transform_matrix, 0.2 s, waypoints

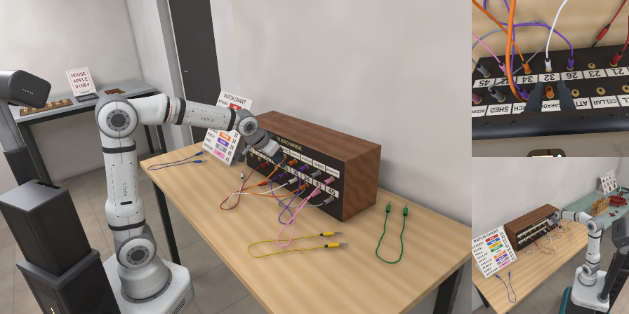R 499 -300 170, 50 -27 -82, 48 88 0, 24. Base. Camera -424 -698 682, 77 48 -43, 48 -87 -11
matrix: -0.719 0.482 0.502 0.499 0.397 0.876 -0.272 -0.300 -0.571 0.004 -0.821 0.170; gripper: 0.024
base: 0.000 0.000 0.000

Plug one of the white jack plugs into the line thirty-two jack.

matrix: -0.756 0.387 0.527 0.501 0.320 0.922 -0.218 -0.263 -0.571 0.004 -0.821 0.192
